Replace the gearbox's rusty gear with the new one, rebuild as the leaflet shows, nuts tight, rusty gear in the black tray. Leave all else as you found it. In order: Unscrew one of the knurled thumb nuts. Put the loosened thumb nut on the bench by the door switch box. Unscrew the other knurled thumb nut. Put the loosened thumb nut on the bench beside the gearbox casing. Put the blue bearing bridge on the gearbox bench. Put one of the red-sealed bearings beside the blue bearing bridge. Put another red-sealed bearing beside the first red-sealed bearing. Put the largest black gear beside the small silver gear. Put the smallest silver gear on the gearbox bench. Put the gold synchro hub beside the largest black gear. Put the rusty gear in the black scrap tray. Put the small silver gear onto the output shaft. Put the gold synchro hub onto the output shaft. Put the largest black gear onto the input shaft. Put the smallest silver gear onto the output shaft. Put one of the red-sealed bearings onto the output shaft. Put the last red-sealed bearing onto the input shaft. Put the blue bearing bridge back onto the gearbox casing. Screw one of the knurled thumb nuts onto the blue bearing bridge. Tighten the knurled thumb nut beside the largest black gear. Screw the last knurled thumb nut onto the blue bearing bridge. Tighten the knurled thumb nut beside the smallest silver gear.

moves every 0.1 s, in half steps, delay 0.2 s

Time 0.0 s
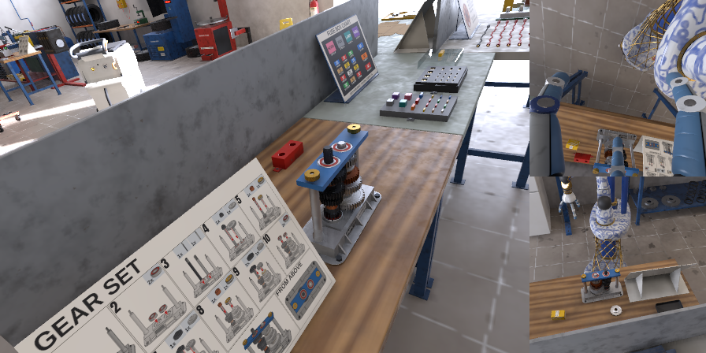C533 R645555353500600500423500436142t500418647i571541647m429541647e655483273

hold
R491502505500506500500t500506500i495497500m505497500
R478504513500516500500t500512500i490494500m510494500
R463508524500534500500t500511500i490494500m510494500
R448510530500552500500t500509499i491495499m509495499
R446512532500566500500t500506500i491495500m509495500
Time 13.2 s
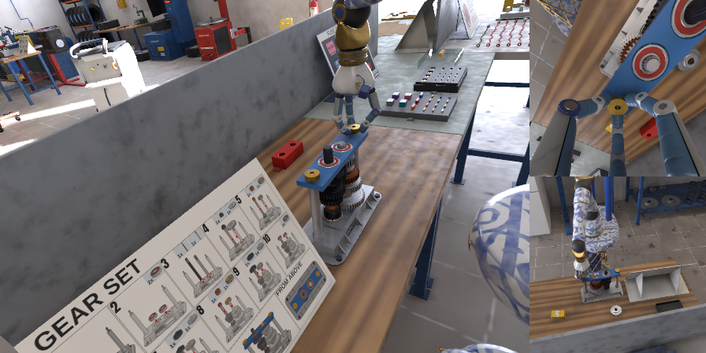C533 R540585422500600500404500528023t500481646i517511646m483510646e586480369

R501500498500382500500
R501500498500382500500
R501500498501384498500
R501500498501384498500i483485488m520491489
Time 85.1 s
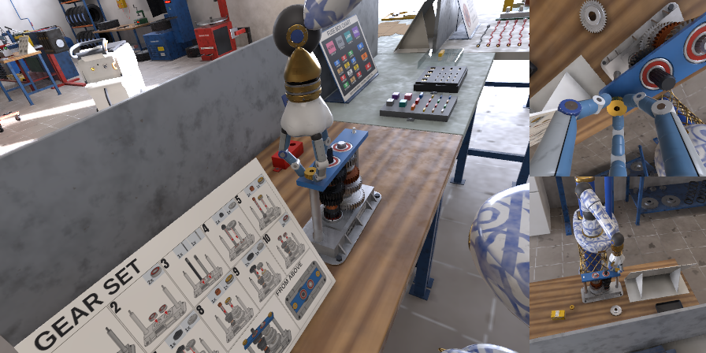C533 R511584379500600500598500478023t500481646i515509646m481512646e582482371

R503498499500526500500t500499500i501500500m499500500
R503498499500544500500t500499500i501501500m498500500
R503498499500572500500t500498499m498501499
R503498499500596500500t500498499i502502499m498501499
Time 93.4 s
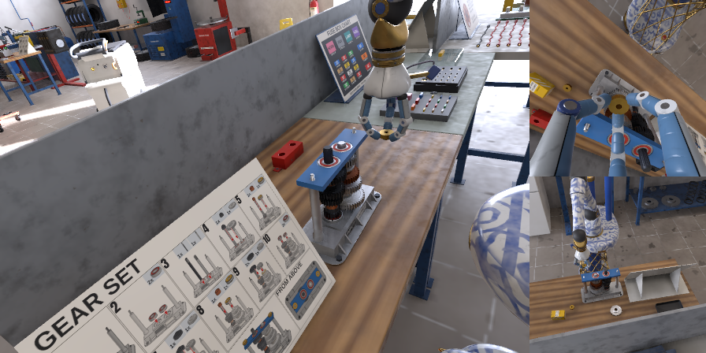C533 R557587410500600499435500424023t500481646i518512646m485509646e600474365

R548584529501602498500
R545602528501598498500
R535614524503580499500
R526618516503560499500
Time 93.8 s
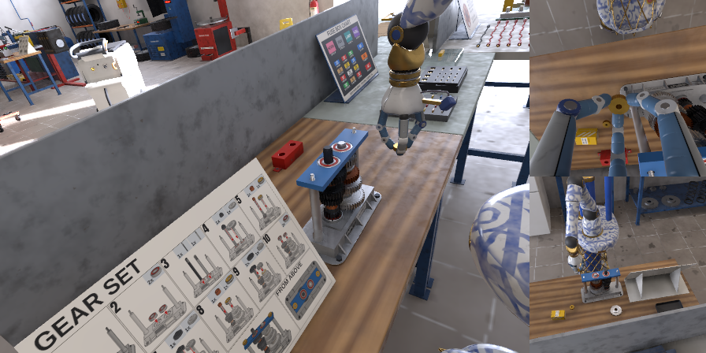C533 R567604416500600499400500490023t500481646i518512646m485509646e595480375

R516608509502542501500
R505584504502524501500
R502556501502510501500
R501534498
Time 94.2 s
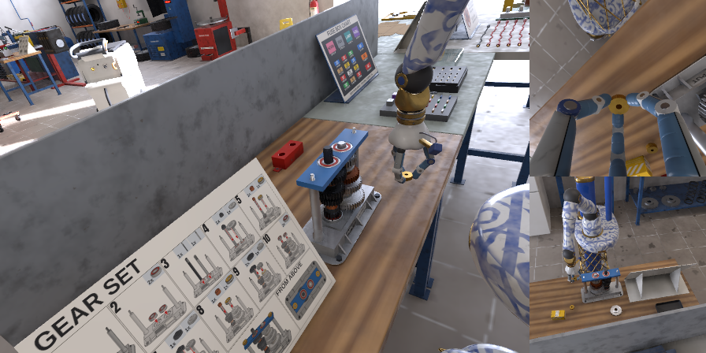C533 R572627420500600499405500531023t500481646i518512646m485509646e588493389

R501516498
R498504499t499512494i483491491m517492491
Rt499510496i486492494m515493493
Rt499510496
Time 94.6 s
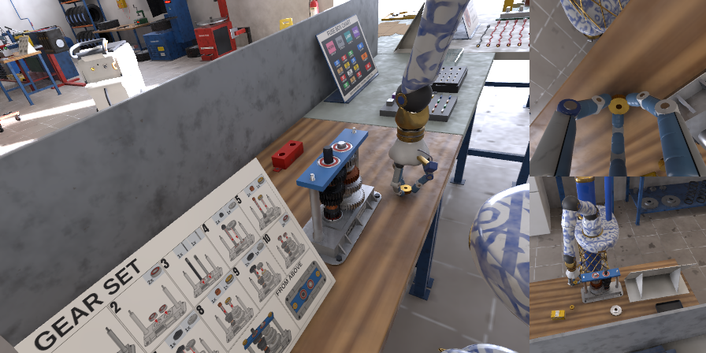C533 R572634420500600500406500533023t500481646i518512646m485509646e587496392

R500500500t499510495i486492493
R500504500t499510496
R500506500
R500498500t499512494i483492491m516491491
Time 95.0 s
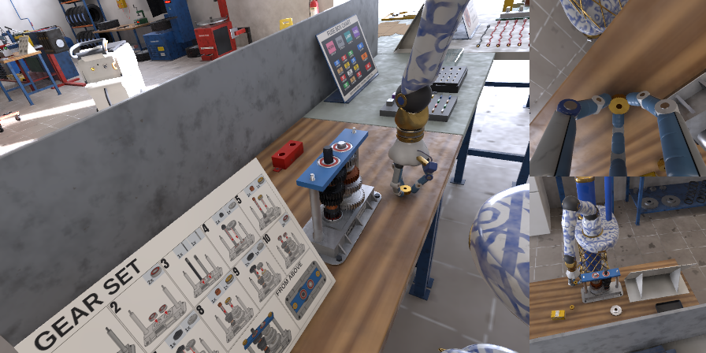C533 R572634420500600500406500533024t500481646i519512646m485510646e586496392

R500498500t499512494i482491491m517491491
Rt499512494
Rt499512494
Rt499512494
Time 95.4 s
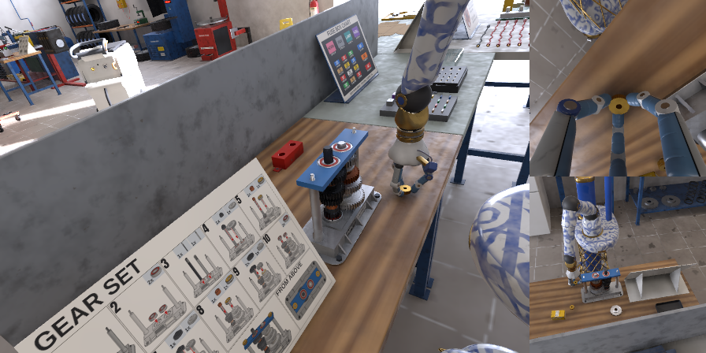C533 R572634420500600500406500533023t500481646i519512646m485510646e586496392

hold
Rt499510496i485492493m515492492
Rt500504498i493497497m506497497
Rt500499500i501500500m499500500
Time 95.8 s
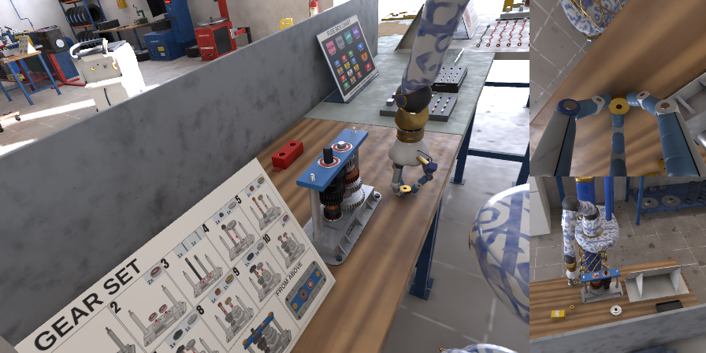C533 R572634420500600500406500533023t500481646i519512646m485510646e586496392

R500498500t500499500i501501500m499501500
R500496500t500499500i501501500m499501500
R500484500t500498500i501501500m499501500
R501470498t500495500i503502500m496502500
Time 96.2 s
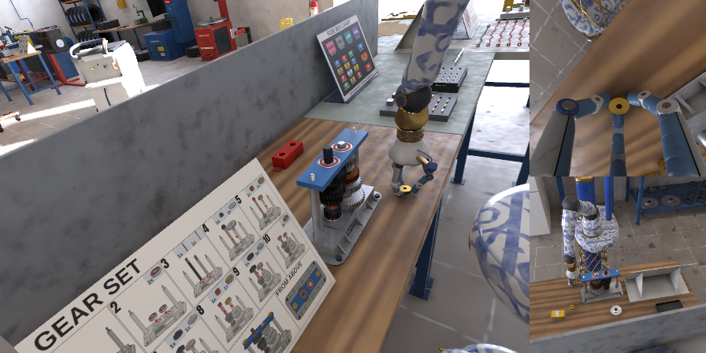C533 R572633420500600500406500533028t500479646i521513647m483511647e587496392

R501454498500502500500t500490500i509504500m489506500
R500442500t500485500i513507500m485508500
R497436501t500482501i516508500m483509500
R496434498500502500500t500481501i516509500m483509500
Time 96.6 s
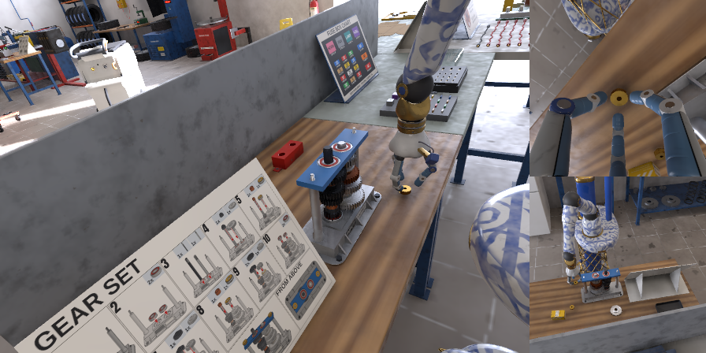C533 R572625420500600500406500534047t500469646i528517647m474516647e589490386

R493436497500504500500t500482500i517509500m483509500
R491436496t500484500i515508500m485508500
R488438497498504499500i508505500
R486438496498506499500t500495500
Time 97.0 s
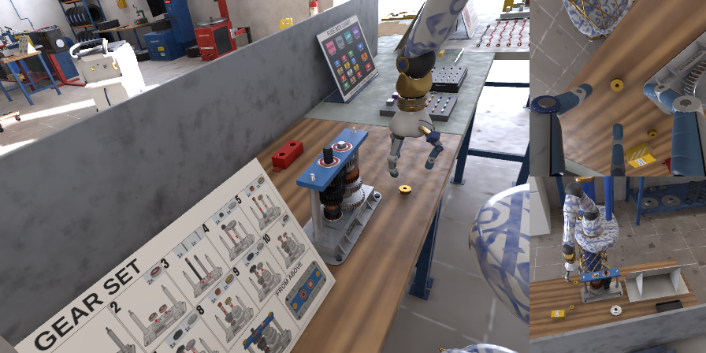C533 R571611419500600501407499536092t500446647i548527647m454526647e593482377

R483440495498506499500
R479440493500506500500
R477442492500506500500
R473442491500508500500
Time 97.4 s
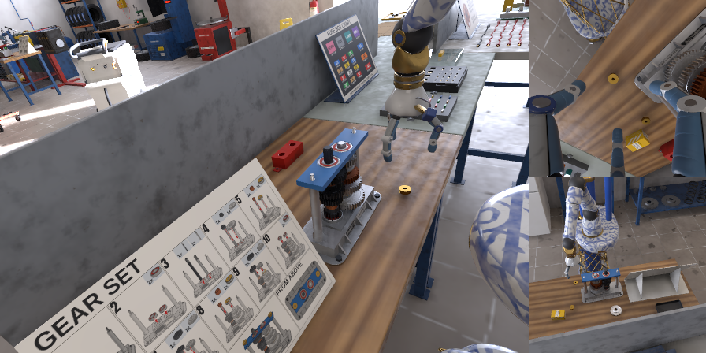C533 R567598418500600500408500540101t500441647i550529647m450529647e595477368

R468446488498510499500
R464448487498510499500
R460452487500508500500
R456456486500508500500
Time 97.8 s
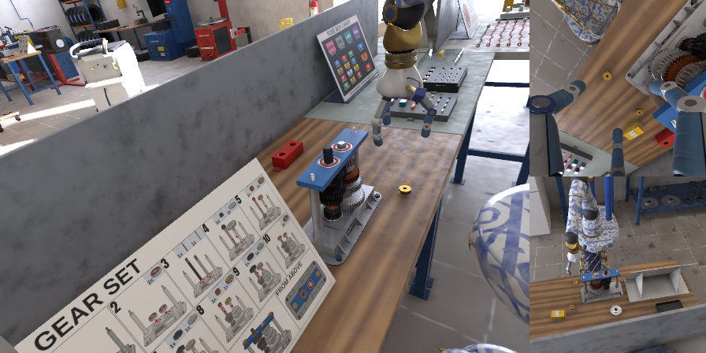C533 R561586415501600500411500546101t500441647i550530647m449529647e596474362

R451460483499508502500
R450466481499508502500
R446474479500508500500
R443480480500508500500
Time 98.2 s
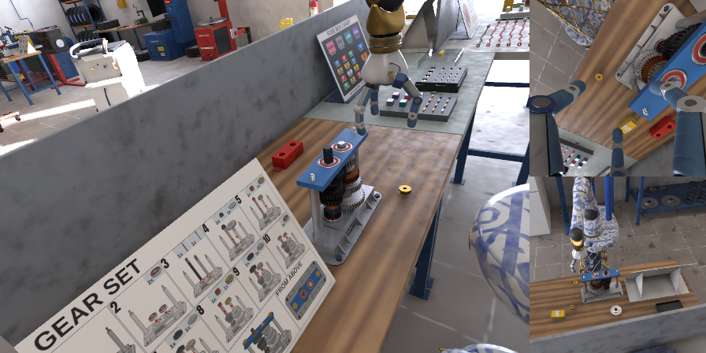C533 R551577412500600500414500551101t500441647i550530647m449529647e596473358

R440488478500506500500
R440494478500506500500
R440500478
R441508479499504502500
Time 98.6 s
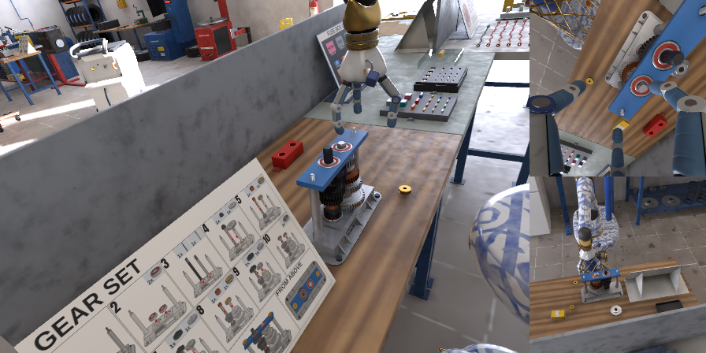C533 R539574407501600501417500555101t500441647i550530647m449529647e591474358

R445520481499504502500
R448530480
R461540485
R476550490
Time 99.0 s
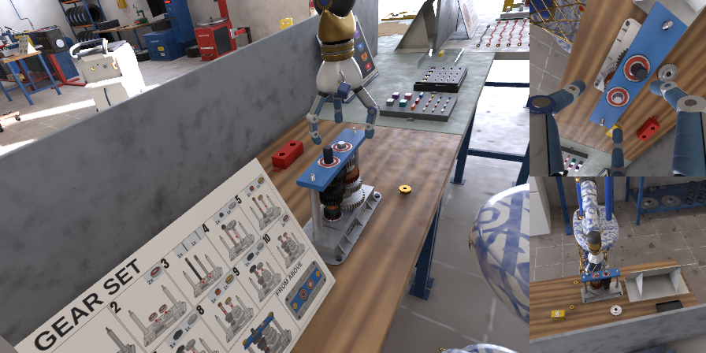C533 R527578402501600500418500557101t500441647i550530647m449529647e584477360

R489550495499502502500
R496540498
R500522500
hold
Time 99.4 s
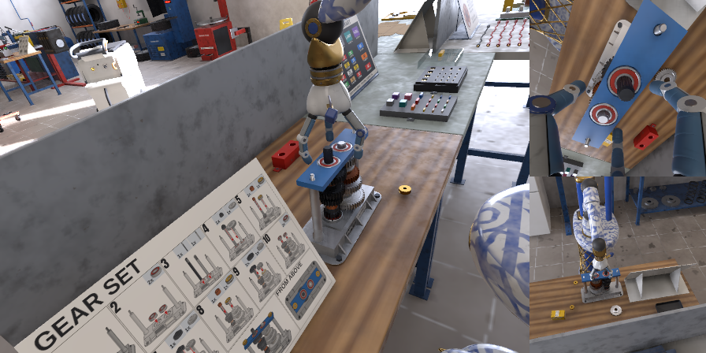C533 R523588401500600500419501558101t500441647i550530647m449529647e579480363

hold
hold
R500500500
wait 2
Rt500507500i495497500m505497500
Rt500521500i485491500m516491500
Ri485491500
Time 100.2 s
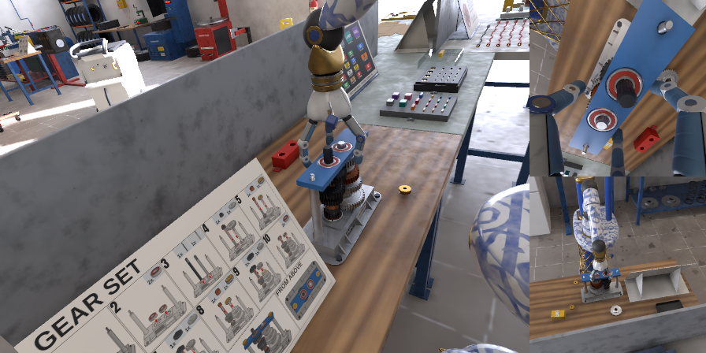C533 R523589401500600500418500558099t500442647i550529647m450529647e579481363

Ri486491499m515491498
Rt500512499i486490498m514488498
Rt500519496i487487497m512486497
Rt500524494i489485496m510483496
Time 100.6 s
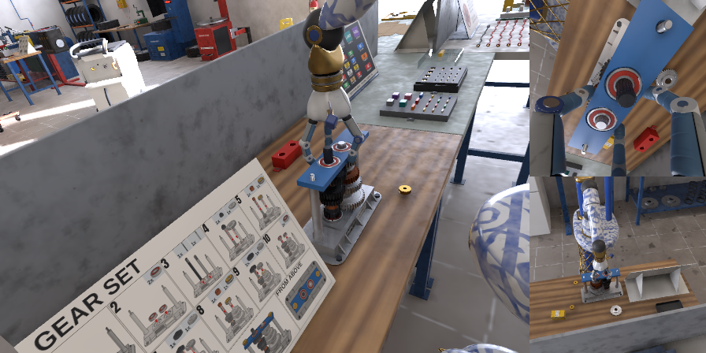C533 R523589401500600500418500558072t500455648i536524647m464525647e579481363

Rt500526494i490482496m509481496
Rt500525494i491481496
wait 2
R501484498
R501466498
R503444499
